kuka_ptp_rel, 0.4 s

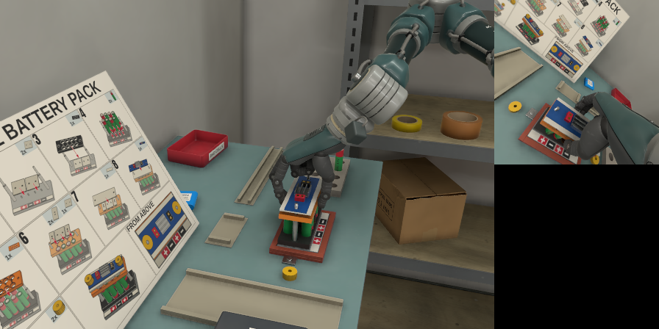R joints 111 49 -114 135 55 -72 91, 452 -93 76, 0 -1 -100, 100 4 0, 50, tips 15 14 124, 23 78 125, 6 79 125, -9 40 58, -21 39 53. Torso joints 627. Base. Camera 289 666 517, 30 -85 -44, -94 -33 0

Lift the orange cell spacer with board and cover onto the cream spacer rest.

PTP_REL {A1 0.38, A2 0.24, A3 0.28, A4 0.02, A5 0.64, A6 -0.09, A7 -0.45}
GRIP(35.0)
SET_ring({ring_x -0.5, ring_y 0.8, ring_z -1.0})
SET_little({little_x -0.3, little_y 1.0, little_z -1.0})
